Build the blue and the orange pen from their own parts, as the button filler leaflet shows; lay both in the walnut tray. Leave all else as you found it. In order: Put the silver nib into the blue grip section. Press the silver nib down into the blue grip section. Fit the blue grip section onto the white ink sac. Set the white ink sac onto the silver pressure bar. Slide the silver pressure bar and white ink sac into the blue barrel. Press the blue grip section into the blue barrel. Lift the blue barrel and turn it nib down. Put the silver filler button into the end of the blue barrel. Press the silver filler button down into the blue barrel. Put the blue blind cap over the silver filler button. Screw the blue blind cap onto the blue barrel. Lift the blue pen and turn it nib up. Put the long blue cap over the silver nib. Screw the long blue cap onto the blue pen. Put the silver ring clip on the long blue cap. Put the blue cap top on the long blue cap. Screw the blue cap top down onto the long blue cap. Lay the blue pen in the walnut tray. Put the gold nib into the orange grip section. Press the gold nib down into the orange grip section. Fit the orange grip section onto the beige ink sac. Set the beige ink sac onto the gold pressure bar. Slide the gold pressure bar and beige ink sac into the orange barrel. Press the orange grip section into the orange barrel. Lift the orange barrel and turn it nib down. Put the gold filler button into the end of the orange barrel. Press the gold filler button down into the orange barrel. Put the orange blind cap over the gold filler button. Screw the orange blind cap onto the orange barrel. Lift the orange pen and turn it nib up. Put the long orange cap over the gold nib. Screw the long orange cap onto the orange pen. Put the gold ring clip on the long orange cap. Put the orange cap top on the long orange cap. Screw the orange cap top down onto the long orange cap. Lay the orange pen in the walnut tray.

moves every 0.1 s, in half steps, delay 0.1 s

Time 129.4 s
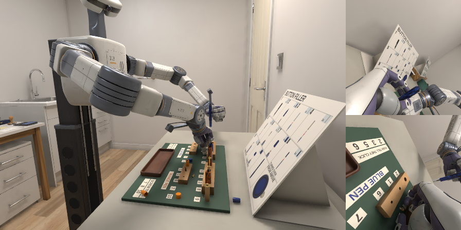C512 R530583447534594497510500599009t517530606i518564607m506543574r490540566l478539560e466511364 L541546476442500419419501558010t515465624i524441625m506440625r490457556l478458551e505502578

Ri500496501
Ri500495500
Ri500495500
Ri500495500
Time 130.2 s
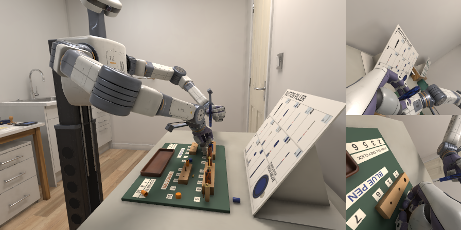C512 R530583447534594497510500599001t517534606i519556608m506543574r490540566l478539560e466511364 L541545476442500419419501558010t515465624i524441625m506440625r490457556l478458551e505502578

Ri500495500
Rt500502500i500499499r500500499l501500499
Rt501505499i501498498m500500497r500500497l501500497
Ri501498498
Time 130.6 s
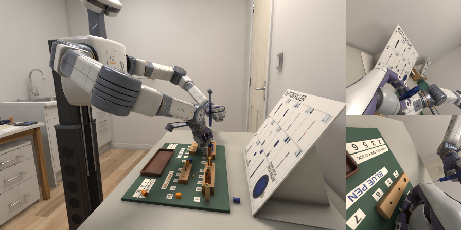C512 R530583447534594497510500599000t517534606i519553607m506543574r490540565l479539559e466511364 L541546476442500419419501558010t515465624i524441625m506440625r490457556l478458551e505502578

Rt500504499m500500497r500500497l500500497
Ri500497499m500500497r500500497l500500498
Rt500502499m500500497l500500498
Rm500500497r500500497l501501498
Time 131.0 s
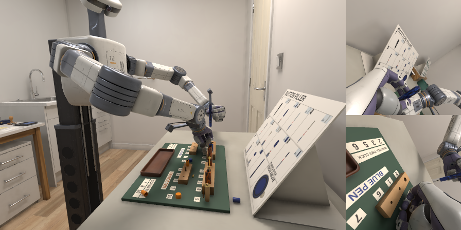C512 R530583447534594497510500599000t517536606i519553606m506544570r491540562l479539556e466511364 L541545476442500419419501558010t515465624i524441625m506440625r490457556l478458551e505502578

Rt501503499m500500497l501501498
Rm500500497r500501498l500501498
Rm500500497
Rt500503499m500501498r499501499
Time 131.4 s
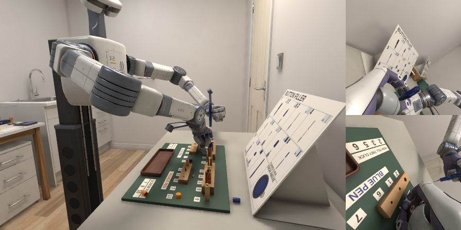C512 R530583447534594497510500599000t518536606i519553606m507544566r491541559l479540553e466511364 L541545476442500419419501558010t515465624i524441625m506440625r490457556l478458551e505502578

hold
R500500500r499501499l500501499
R500494500
R500484500
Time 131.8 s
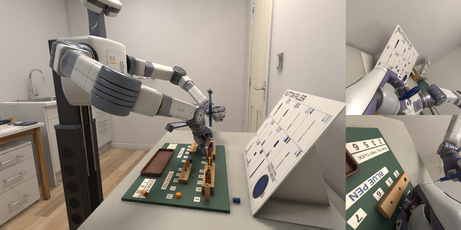C512 R530583447534594496510500599000t518536606i519553607m507545565r490542558l478541552e466511364 L541546476442500419419501558010t515465624i524441625m506440625r490457556l478458551e505502578

R500470500t500502499i500498500
R494450499497502495500t500501499m500500502r500500501l501499501
R486434498492504489500r500500502l501499502 L500500498
R478428499481508475500m500499503 L497502490
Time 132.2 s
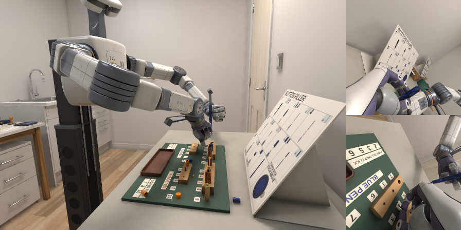C512 R529573447537592493512502599000t517536606i519552608m507544566r490542559l479541553e465507361 L541546476442500419419501558010t515465624i524441625m506440625r490457556l478458551e505502578

R476432501475512464500t500502500i500497499 L495504477
R478438501473516450500 L494506461
R480444499474516440500t500503499 L492510442
R482446497479512432500t501504498i501496498 L490514428
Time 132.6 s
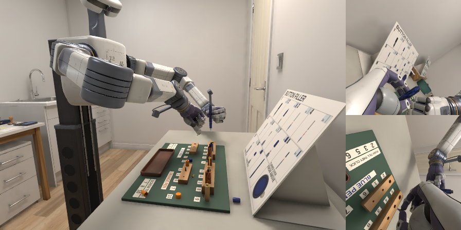C512 R525561446560576475522514596000t517536607i519552608m507543568r490542560l479541554e463506359 L540546470442500419419501558010t515465624i524441625m506440625r490457556l478458551e506503575

R485444494485506425500t501505498m500501499r500500499 L488516415
R487442492489500420500m500501498l500500499e453556489 L487516411
R492446489493490420500r500501498e438546479 L488516415
R500452488497480425500m500500498e425540473 L490516430
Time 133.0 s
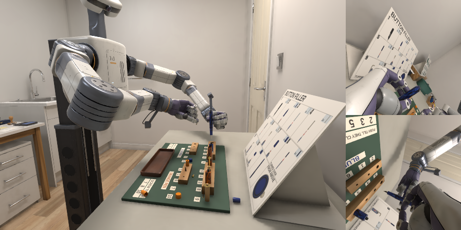C512 R523545444591527469531505595000t518536607i519552608m507544566r490542559l478541553e452520357 L537550450442500419419501558010t515465624i524441625m506440625r490457556l478458551e510510562

R508460485498474433500l500501499 L493516450
R516468484496470443500 L494516469
R526480488495466451500 L498514484
R540492490494466457500e487492490 L501510494
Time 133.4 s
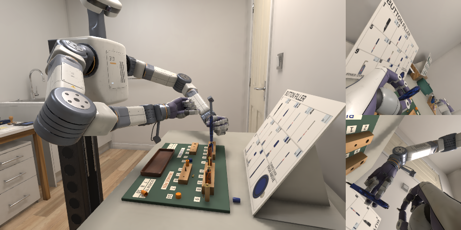C512 R526536442598489485515497599000t518536607i519552608m507544565r490542558l478541552e441523353 L536553442442500419419501558010t515465624i524441625m506440625r490457556l478458551e511514557

R548500491493468465500e523474497 L500508500
R547506497493474477500t500504498e538474505 L500506500
R538512501496484487500t500503499i500497498m500500501r500500501l501499501e535488511
R522512501499492494500m500500502r500499501
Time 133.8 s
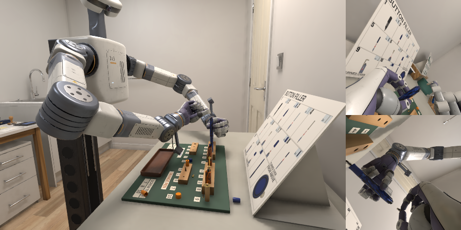C512 R536536442594467507493500600000t517536607i519552608m507544565r490542558l478541553e445520353 L536555442442500419419501558010t515465624i524441625m506440625r490457556l478458551e511515556

R508510501r500499502l501499502
Rm500500502
R500502500
hold
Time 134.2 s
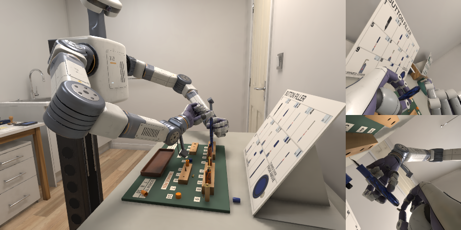C512 R537537442594466508492500600000t517536607i519552608m507544567r490542560l479540554e446520354 L536554442442500419419501558010t515465624i524441625m506440625r490457556l478458551e511515556

hold
R500502500
L500502500502500502500
R498506502498500500500 L500504498
R498508502 L500506498502500502500
R498510502498500500500 L498512498
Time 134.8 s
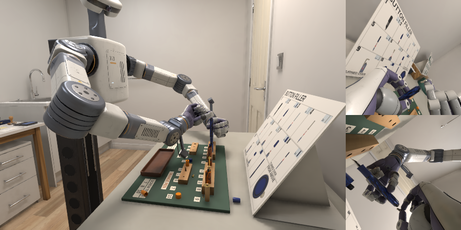C512 R537538442594466508492501600000t517536607i519552608m507544567r490542560l479540554e446520354 L536555442442500419419499558010t515465624i524441625m506440625r490457556l478458551e511515556

R498512502498500500500 L498518500
R498516502 L500520500
R500520500 L500520500
R500522500 L500514500
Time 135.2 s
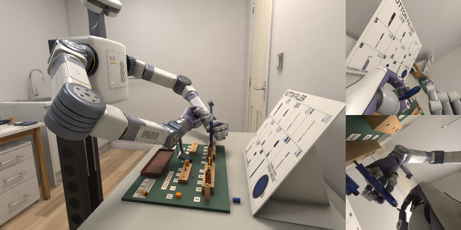C512 R536542442594466508492502600000t517536607i519552608m507544567r490542560l479540554e446521354 L536559442442500419419499558010t515465624i524441625m506440625r490457556l478458551e511517554

R500518500 L500510500
R500512500
R500508500
hold
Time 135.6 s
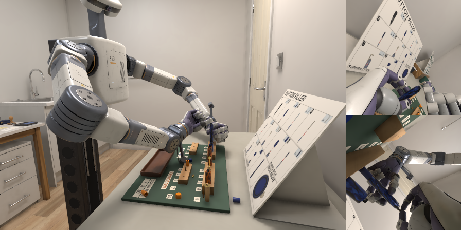C512 R536544442594466508492502600000t517536607i519552608m507544567r490542560l479540554e447522355 L536560442442500419419499558010t515465624i524441625m506440625r490457556l478458551e510518553

hold
hold
R500500500499500508500
R500498500498500516500
R500494500499500524500
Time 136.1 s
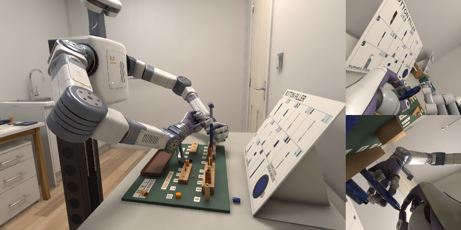C512 R536545442595469509492502600000t517536607i519552608m507544567r490542560l479540554e446522354 L536560442442500419419499558010t515465624i524441625m506440625r490457556l478458551e510518554

R500494498500502528500
R500494498497502532500
R498496500498500530500
R498496502499498522500
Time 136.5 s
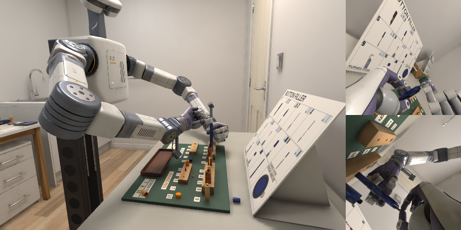C512 R536545442599487508492502600000t517536607i519552608m507544567r490542560l479540554e444520352 L536560442442500419419499558010t515465624i524441625m506440625r490457556l478458551e510518554

R498500502500498514500
R500500500
hold
hold
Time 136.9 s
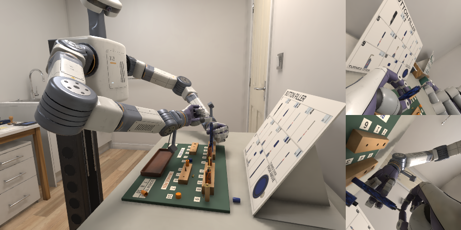C512 R536545442600499509491501600000t517536607i519552608m507544567r490542560l479540554e443517351 L536560442442500419419499558010t515465624i524441625m506440625r490457556l478458551e510518554

hold
hold
R502502498
hold
hold
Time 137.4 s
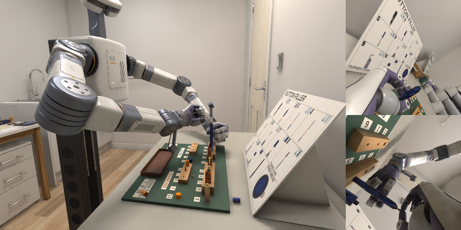C512 R536545442600498509491501600000t517536607i519552608m507544567r490542560l479540554e443517351 L536560442442500419419499558010t515465624i524441625m506440625r490457556l478458551e510518554

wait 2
R498500502
hold
R498504502500502502500
R500506500
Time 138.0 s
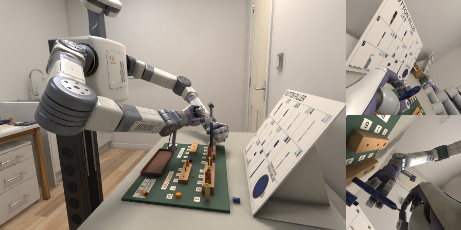C512 R536545442600498509491501600000t517536607i519552608m507544567r490542560l479540554e443517351 L536560442442500419419499558010t515465624i524441625m506440625r490457556l478458551e510518554

R500508500500500500500
R500510500
R500508500
hold
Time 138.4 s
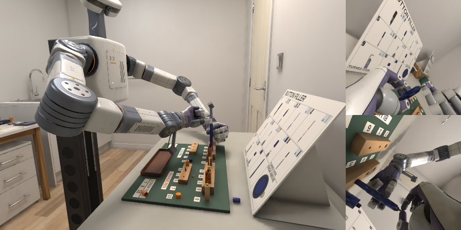C512 R536547442600499508492501600000t517536607i519552608m507544567r490542560l479540554e443518351 L536560442442500419419499558010t515465624i524441625m506440625r490457556l478458551e510518553

hold
R500500500
hold
hold
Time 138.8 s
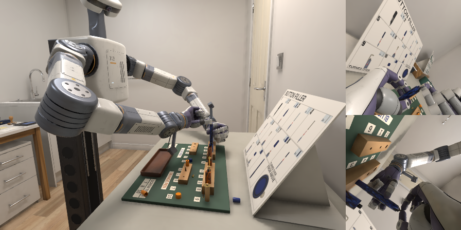C512 R536547442600499508492501600000t517536607i519552608m507544567r490542560l479540554e443518352 L536560442442500419419499558010t515465624i524441625m506440625r490457556l478458551e510518554

hold
hold
R502502500
hold
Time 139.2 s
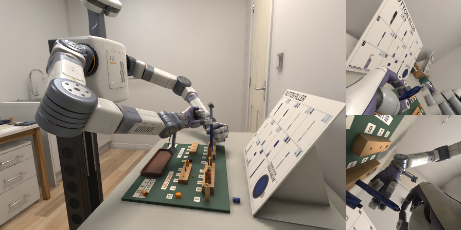C512 R536547442600499508492501600000t517536607i519552608m507544567r490542560l479540554e443518352 L536560442442500419419499558010t515465624i524441625m506440625r490457556l478458551e510518554

R500504498
hold
R500502500
hold
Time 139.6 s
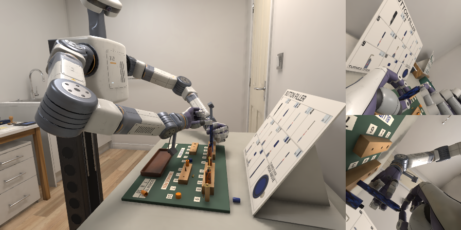C512 R536547442600499508492501600000t517536607i519552608m507544567r490542560l479540554e443519352 L536560442442500419419499558010t515465624i524441625m506440625r490457556l478458551e510518554

hold
hold
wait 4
Rt500501500i500498499
Rt500499500i500499500
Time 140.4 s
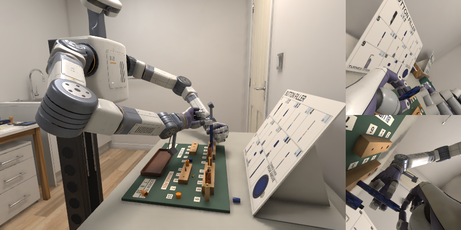C512 R536547442600499508492501600000t517536607i519552608m507544567r490542560l479540554e443519352 L536560442442500419419499558010t515465624i524441625m506440625r490457556l478458551e510518554

Rt500498500i500502500
Rt500496500i499505500
Rt500490500i499513500m500500502r500500502l500500501
Rt500492501i498513500r500499503l500499502 Lt500491498i500504499
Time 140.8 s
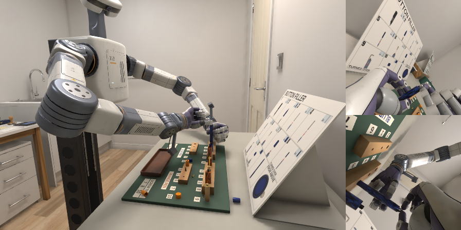C512 R536547442600499508492501600000t517534607i519554608m507544567r490542560l479540554e443519352 L536560442442500419419499558010t515465624i524441625m506440625r490457556l478458551e510518554

Rt500496500m500500502r500498503l500498503
Rt500500499m500500505r500499503
Rl500500502
Rr500500502
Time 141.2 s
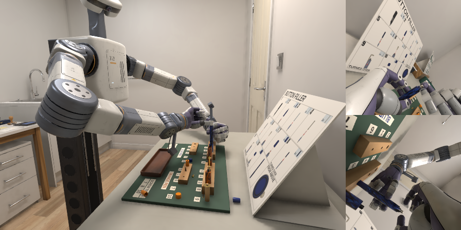C512 R536547442600499508492501600014t517527607i517567608m507544571r490540563l478538557e443519352 L536560442442500419419499558010t515465624i524441625m506440625r490457556l478458551e510518554

Rr500500502l501500501
Rl501500501
R500498500
R500494500
R500488500502502502500
